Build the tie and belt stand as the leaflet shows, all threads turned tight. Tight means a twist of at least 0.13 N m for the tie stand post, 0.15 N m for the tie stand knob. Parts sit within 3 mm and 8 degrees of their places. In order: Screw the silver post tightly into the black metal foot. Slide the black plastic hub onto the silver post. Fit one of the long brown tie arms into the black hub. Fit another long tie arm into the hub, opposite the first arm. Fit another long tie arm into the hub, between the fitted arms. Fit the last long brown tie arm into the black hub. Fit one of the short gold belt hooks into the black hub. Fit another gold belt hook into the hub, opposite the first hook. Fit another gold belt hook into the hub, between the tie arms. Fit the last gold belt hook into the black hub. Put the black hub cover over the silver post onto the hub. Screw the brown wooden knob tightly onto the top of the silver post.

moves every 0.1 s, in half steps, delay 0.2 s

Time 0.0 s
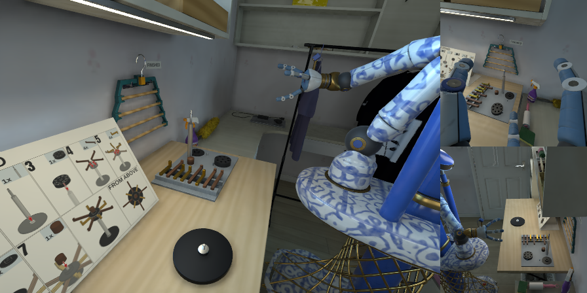C524 R563521464401508507510539592142t500418647i571541647m429541647e656483391

hold
R500494500
R500480500e500482500
R500464500e500464500
R500456500e500458500
R500456500e502460498
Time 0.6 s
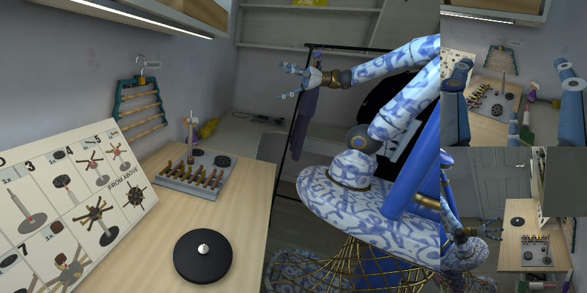C524 R563517464401508507510539592142t500418647i571541647m429541647e656482390

R500462500e500460500
R500476500e496464504
hold
hold
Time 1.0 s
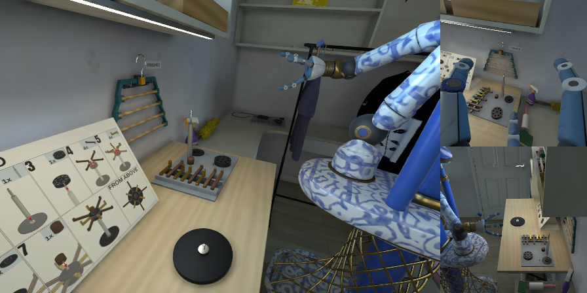C524 R563508464401508507510539592142t500418647i571541647m429541647e657472390

R500498500
hold
hold
B501502502
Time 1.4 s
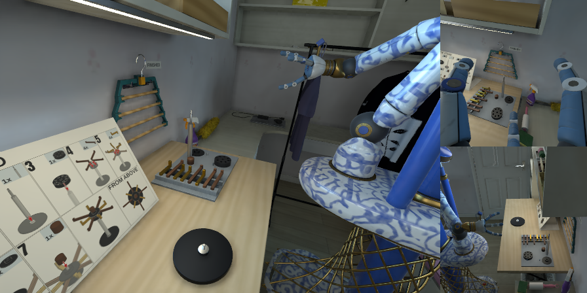C524 R563508464401508507510539592142t500418647i571541647m429541647e656470390

B506511512
B514524527
B521536541
B524543549
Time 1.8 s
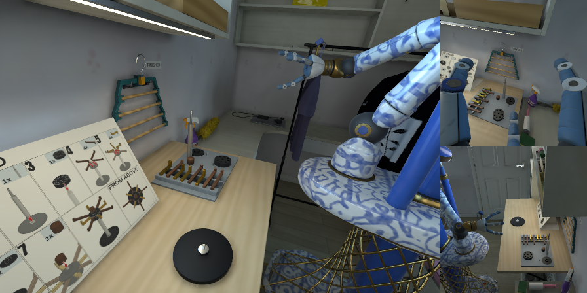C524 R559508460400508504507539592142t500418647i571541647m429541647e655470390

B525546552
B524543549
B520537542
B514525529
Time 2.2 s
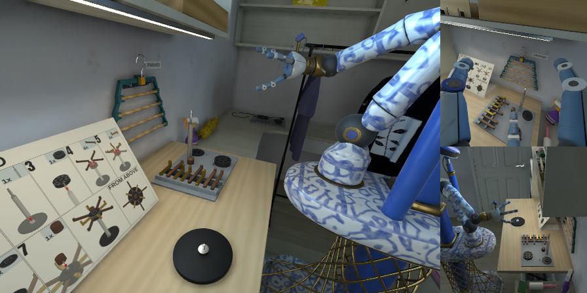C524 R532508435401508490493539592142t500418647i571541647m429541647e639470381

B507512514
hold
hold
hold
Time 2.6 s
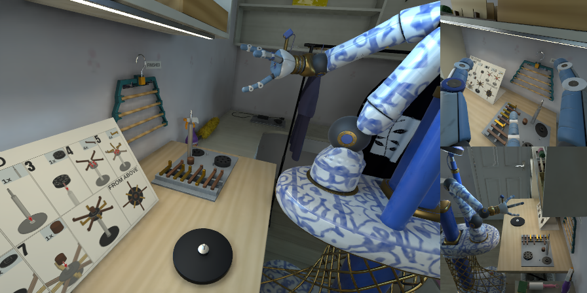C524 R521508421402508482487539591142t500418647i571541647m429541647e629470373

hold
hold
hold
E494504
E473519
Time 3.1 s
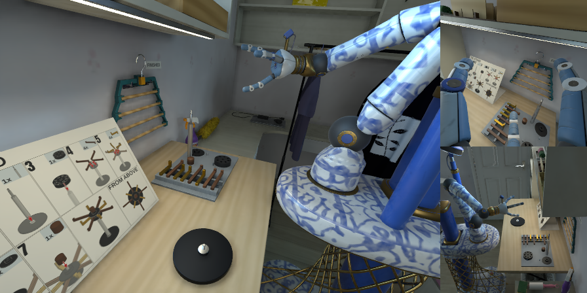C524 R522508421402508482487539591142t500418647i571541647m429541647e630470374

E442542
E413564
E398575
E403571
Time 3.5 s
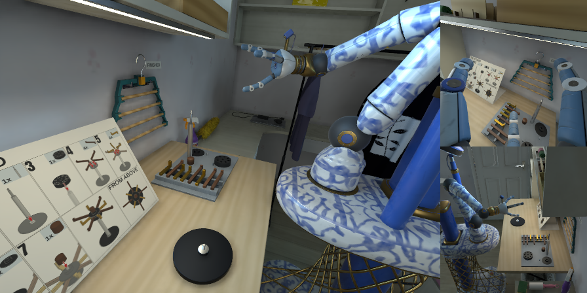C524 R522508421402508482487539591142t500418647i571541647m429541647e630470374

E428552
hold
hold
hold
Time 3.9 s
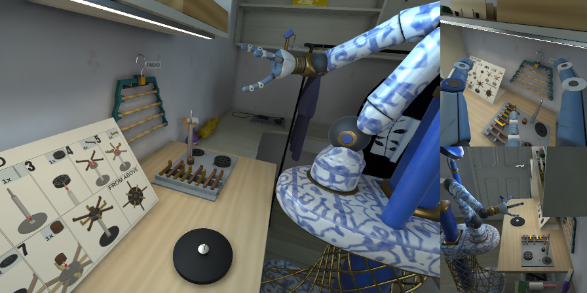C524 R522508421402508482487539591142t500418647i571541647m429541647e630470374

hold
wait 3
R500502500502500499500
R495514498512496493500
R486536497531490486500
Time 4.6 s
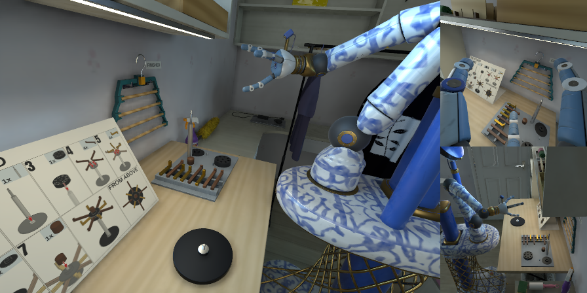C524 R522508421402508482487539591142t500418647i571541647m429541647e630470374

R479562495549482477500
R479584495570472470500
R482600498588460467500
R486612507603444466500
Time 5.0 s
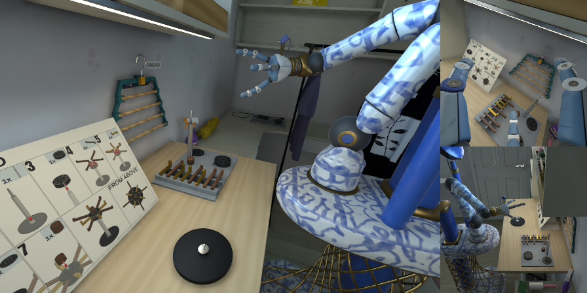C524 R519516420405522478482519597142t500418647i571541647m429541647e626468376

R491618521613426464500
R495616532617410465500
R493606543615394470500
R485590552607384473500
